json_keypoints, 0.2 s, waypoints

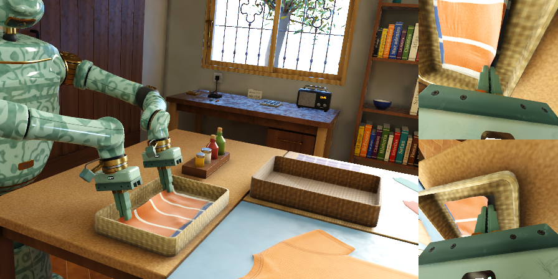R 615 -99 38, 28 1 -96, -96 -1 -28, 2. L 613 118 37, 27 -1 -96, -96 -1 -27, 2. Base. Camera 1153 -862 505, -38 89 -26, 91 41 8
{"right": {"points": [582.0, -100.2, 153.4, 625.7, -98.7, 41.1, 604.7, -98.9, 35.1]}, "left": {"points": [580.1, 118.7, 152.4, 602.2, 117.9, 34.0, 623.4, 118.1, 40.0]}, "base": [0.0, 0.0, 0.000]}

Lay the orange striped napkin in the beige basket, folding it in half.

{"right": {"points": [582.6, -100.2, 157.7, 635.0, -98.6, 47.9, 596.6, -99.0, 36.9]}, "left": {"points": [580.6, 118.7, 156.2, 594.2, 117.9, 35.3, 632.6, 118.2, 46.2]}, "base": [0.0, -0.5, 0.000]}
